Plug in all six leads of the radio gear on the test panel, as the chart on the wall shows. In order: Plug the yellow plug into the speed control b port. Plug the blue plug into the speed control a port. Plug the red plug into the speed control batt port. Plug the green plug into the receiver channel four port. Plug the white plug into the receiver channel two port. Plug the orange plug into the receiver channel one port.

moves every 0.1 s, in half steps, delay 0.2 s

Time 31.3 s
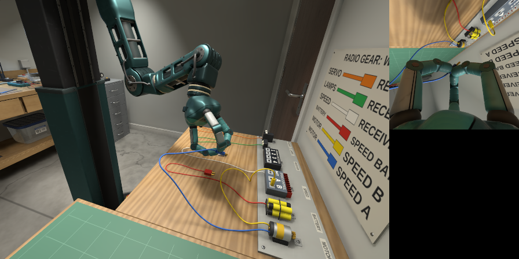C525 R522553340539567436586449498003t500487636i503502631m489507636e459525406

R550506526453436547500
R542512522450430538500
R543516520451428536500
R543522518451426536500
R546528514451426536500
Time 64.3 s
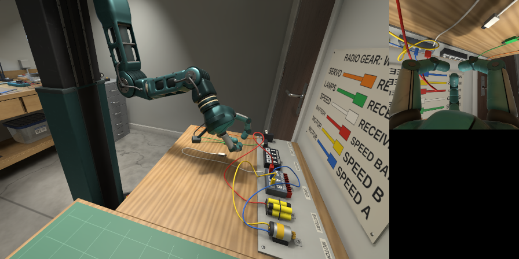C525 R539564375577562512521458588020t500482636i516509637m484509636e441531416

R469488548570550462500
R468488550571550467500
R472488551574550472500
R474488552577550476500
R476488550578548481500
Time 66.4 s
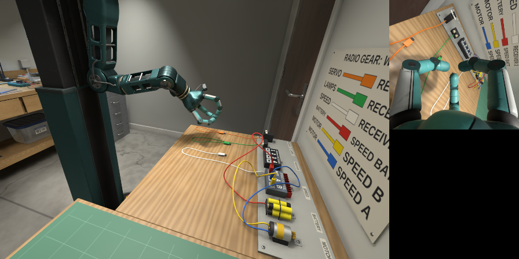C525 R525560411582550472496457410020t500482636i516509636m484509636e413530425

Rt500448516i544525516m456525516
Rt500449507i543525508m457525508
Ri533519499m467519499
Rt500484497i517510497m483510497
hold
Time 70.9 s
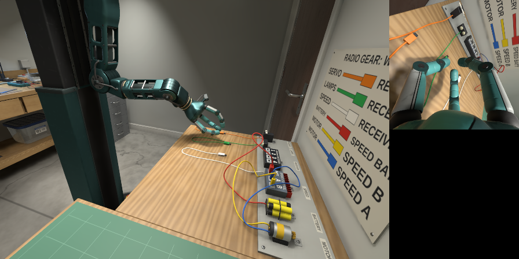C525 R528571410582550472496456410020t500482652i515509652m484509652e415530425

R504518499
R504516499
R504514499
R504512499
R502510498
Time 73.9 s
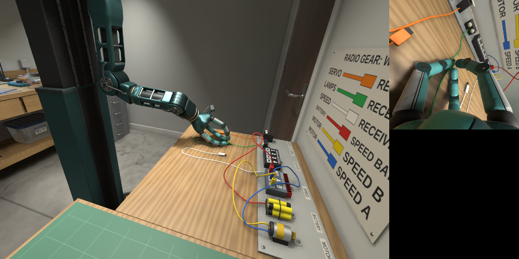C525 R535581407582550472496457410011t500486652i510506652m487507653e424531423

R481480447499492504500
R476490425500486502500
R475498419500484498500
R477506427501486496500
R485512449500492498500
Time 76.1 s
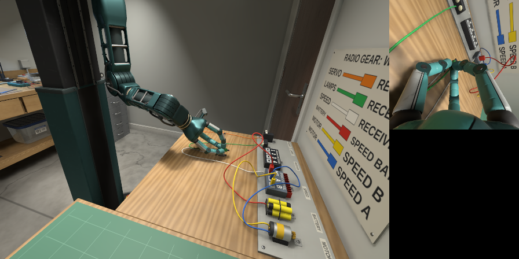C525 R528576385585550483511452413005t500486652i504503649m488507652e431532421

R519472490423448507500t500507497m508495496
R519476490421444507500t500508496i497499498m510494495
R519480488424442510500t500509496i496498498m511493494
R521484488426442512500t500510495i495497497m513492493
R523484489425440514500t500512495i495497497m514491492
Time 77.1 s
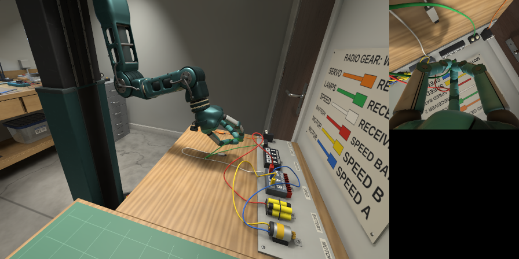C525 R539564379580560506545434560002t500487652i502501647m489507652e444530415

R529498488428444529500
R531500489427446533500
R535506489427448533500
R544510487429452533500
R553518483443464526500
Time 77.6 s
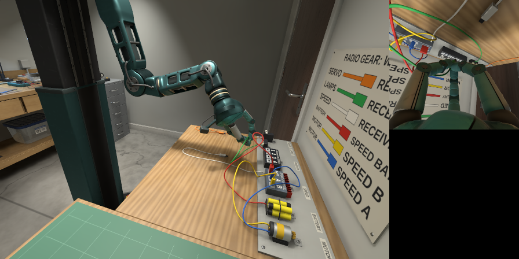C525 R546564376560580497515492599002t500487652i501501647m489507652e451529414

R564526480466480515500
R560530479484492507500
R545522483
R525514491
Rt500511494i496498497m515491491
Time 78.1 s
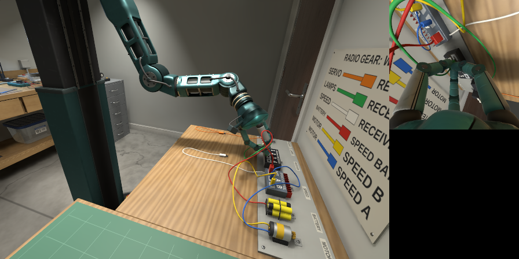C525 R561571371548586480490528595002t500487652i501501647m489507652e467523413

Rt500509496i498499499m513493493
hold
hold
hold
hold
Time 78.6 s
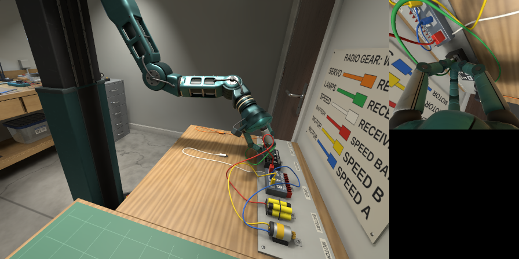C525 R562571370548585480490528596003t500486652i502501647m489507653e469522413

hold
R496500499503496505500
R496502499504494509500
R500502498502496509500
R504506501
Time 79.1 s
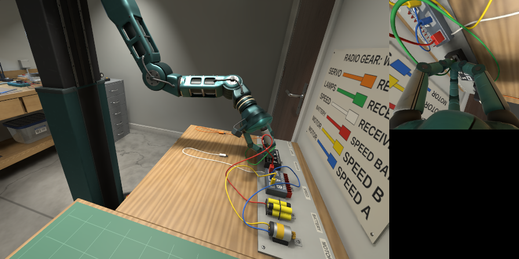C525 R562571370546587482487526596003t500486652i502501647m489507653e469522412

R504506501
R504504501
R502504500
Rt500511495i497498498m514492492
R500506500t500512494i496497497m515491491
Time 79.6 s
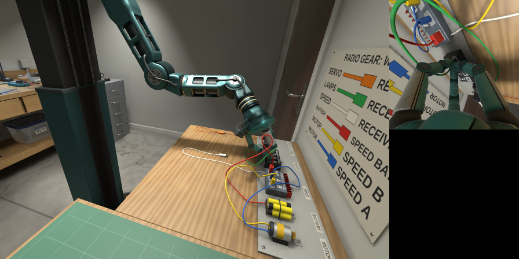C525 R563572371544588483486526596003t500486652i502501647m489507653e470521412

R500508500t500513493i494497496m517490490
R500508500t500514493i494496496
Rm517490489
hold
hold
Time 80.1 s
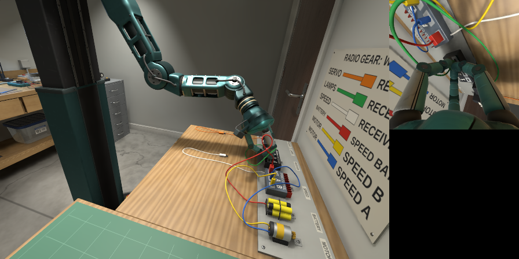C525 R562573371545588483486526596002t500487652i501501647m489506652e470521412

R500506500
hold
hold
hold
R500510498
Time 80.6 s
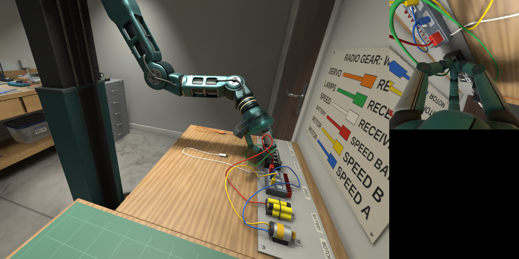C525 R562573371545588483486526596002t500487652i501501647m489506652e470521412

R500512498
R500516498
R500518498
R498520498
R498522498
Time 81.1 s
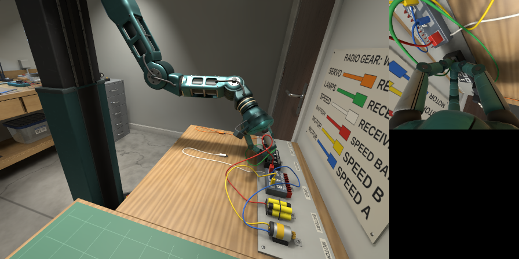C525 R562573371545587483486526596002t500486652i501501647m489506652e470521412

R499524496
R501520496
hold
hold
hold
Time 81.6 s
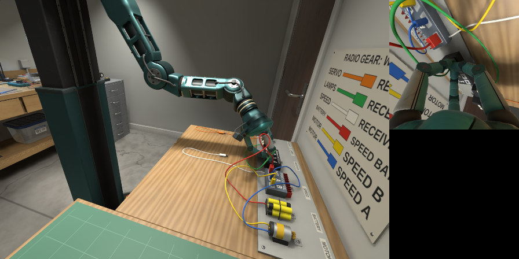C525 R562575370546587483487526596002t500487652i501500646m489506652e470521412

R501510496
R500502498m517490490
R500500498t500509495i499500499m512493493
Rt500501498i508504503m503498497
R498502498t500496500i514508505m496502500
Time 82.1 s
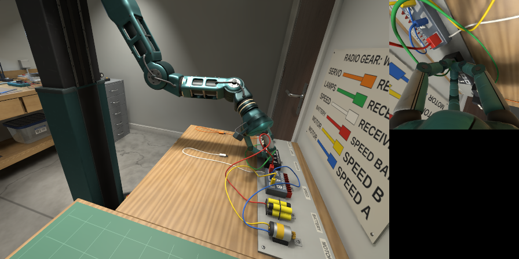C525 R562574370545588483486526596002t500487652i501501647m489507652e470521412

Rt500496501i515508506m496503501
Rt500496501i509505504m496502501
Ri503502501
R491494502t500499500
R478488507m500500499
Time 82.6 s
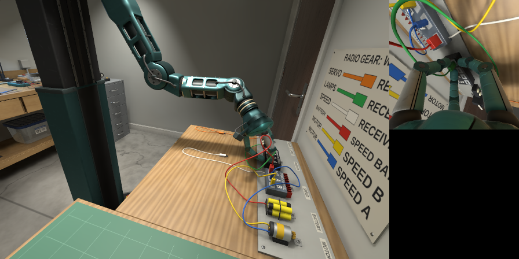C525 R562575370544588483486526596020t500481653i516509653m484509653e470521412

R456484515502500498500m501500500
R436480520509506496500
R427482523528522486500
R432488522549536474500
R443494518560546468500
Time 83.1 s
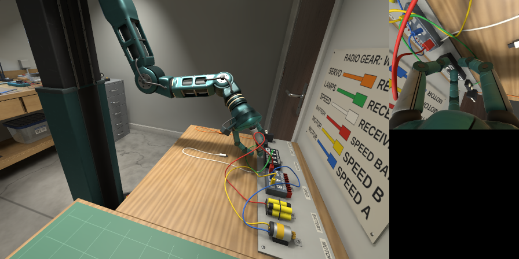C525 R552571374546588486490521597020t500481653i515509652m484509653e461526414

R454496514565552467500
R459498511566554470500
R460500512566554472500
R462500514563556473500
R462500516563558475500
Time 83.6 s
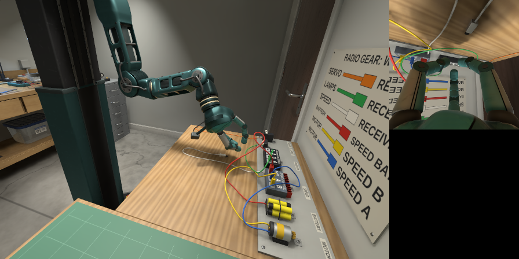C525 R538569379570571506535458584020t500481653i515509652m484509653e443531416

R462500514564558478500
R464500512564556480500
R468502513566556482500
R468502515566558482500
R470504514567556484500
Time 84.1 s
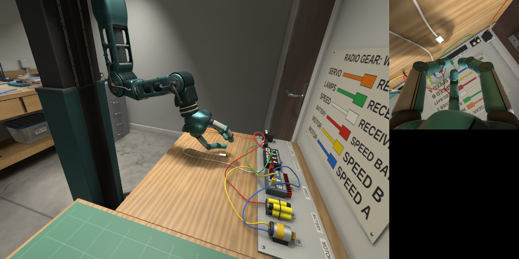C525 R529568382585553501551419528020t500481653i515509652m484509653e434532419

R472504514569556487500
R475506513570554489500
R477508511572552490500
R482512508572548492500
R486514507569542493500
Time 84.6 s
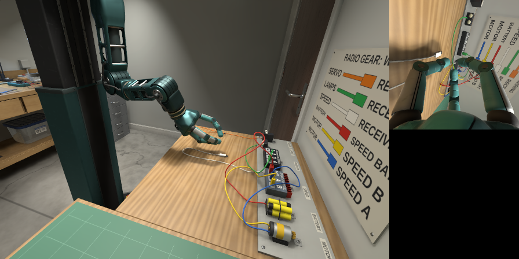C525 R522569386588546486534420451020t500481653i515509652m484509653e426531425

R493520505557532494500
R500528502542522495500
R506528499523512497500
R511524498
R508514500
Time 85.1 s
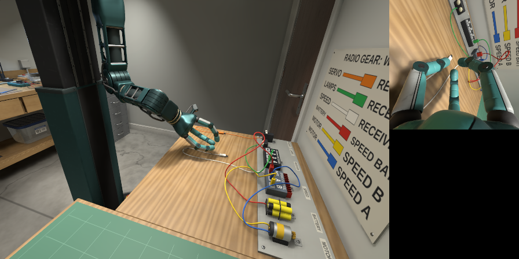C525 R519575387585550484509456411020t500481653i515509652m484509653e425531427

hold
hold
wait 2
R507504495
R516508493
R525516489
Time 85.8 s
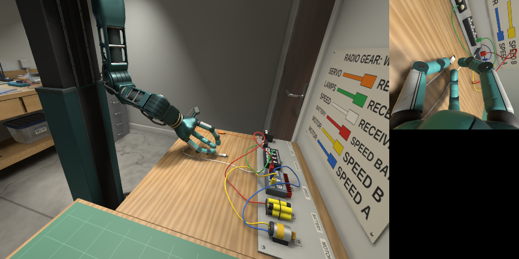C525 R521577387585550484508457410020t500481653i515509652m484509653e426531426

R529524488
R525520491
R515514495
R506508499
R502508500502500502500
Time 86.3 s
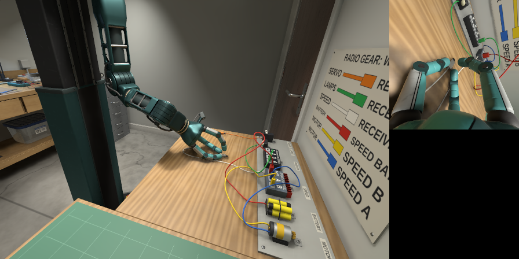C525 R527581384585549484508457410019t500482652i515509652m485509653e431532421

hold
Rt500502500i498499500m502499500
Rt500504500i496498500m504498500
hold
Rt500501500i499499499m502499499
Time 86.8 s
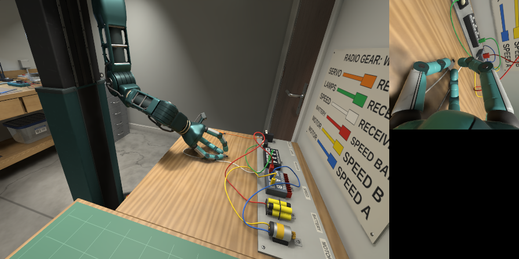C525 R527581384585550484508457410018t500483652i515509652m486508652e432532420

R500504502t500501500i498499499m503498499
R500502502t500502499
R500496502
R501488504
R502482509500500500500
R502480527500500502500
